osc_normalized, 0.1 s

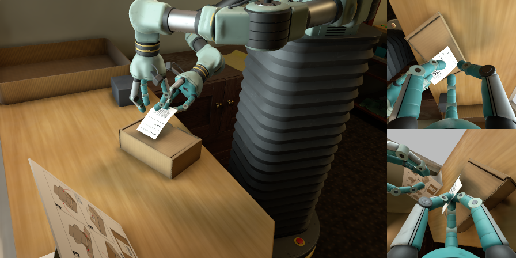R 538 126 979, 75 54 -37, -30 -22 -93, 0, tips 0 -8 146, 5 3 146, -6 4 146. L 605 193 1032, 0 0 -100, 80 59 0, 27, tips 0 22 147, 19 -11 146, -18 -11 147. Base. Camera 723 980 1482, -26 -79 -55, -96 27 6

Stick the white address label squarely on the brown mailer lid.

[-0.001, -0.003, 0.001, 0.000, 0.000, 0.000, 0.86, 0.000, 0.000, 0.000, 0.000, 0.000, 0.000, 0.000, 0.000, 0.000, 0.000, 0.000, 0.000, 0.000, 0.000, 0.000, 0.61, 0.000, 0.000, 0.000, 0.000, 0.000, 0.000, 0.000, 0.000, 0.000, 0.000, 0.000, 0.000]
